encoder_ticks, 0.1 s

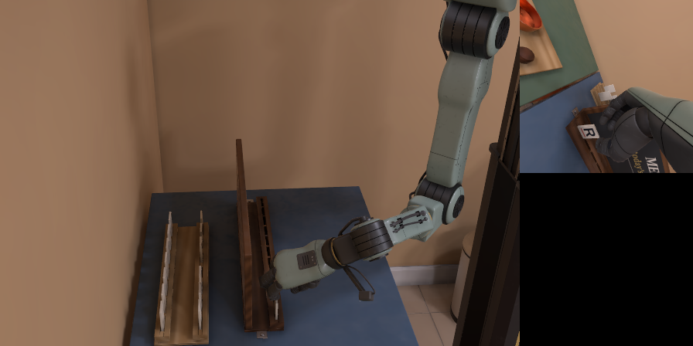R joints -49 1 108 -49 -89 21, 487 198 109, 16 -53 -83, 98 16 9, 26, tips 19 34 148, 31 79 150, 8 79 149, -14 48 78. Torso joints 765. Camera 616 1314 1060, -6 -86 -50, -100 6 0
1496,2058,3280,1487,1036,2285,26,19,34,148,31,79,150,8,79,149,-14,48,78,765

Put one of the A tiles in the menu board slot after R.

1490,2093,3274,1536,1028,2104,26,19,33,148,31,78,150,8,79,149,-13,48,80,765
